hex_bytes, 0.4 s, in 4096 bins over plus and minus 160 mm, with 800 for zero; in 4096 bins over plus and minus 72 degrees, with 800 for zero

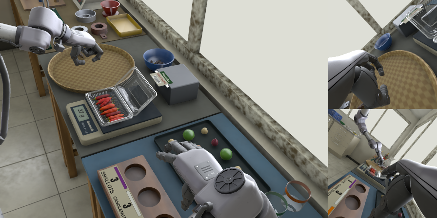R 58 545 411, -24 86 45, -40 -50 76, 96, tips 15 -12 123, 26 105 124, 5 106 125, -16 106 122, -40 102 103. L -226 624 958, 6 99 15, -84 13 -52, 11, tips 16 -28 108, 22 -65 110, 5 -43 74, -11 -40 66, -27 -38 59. Base. Camera 1432, 4 65 76, 100 -6 0

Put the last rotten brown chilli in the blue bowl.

8008008008008008000008008008008008008008008008008008008008008008002FE74B97A7438354A8E2B800800800800800800800800800800800800800800800800800800
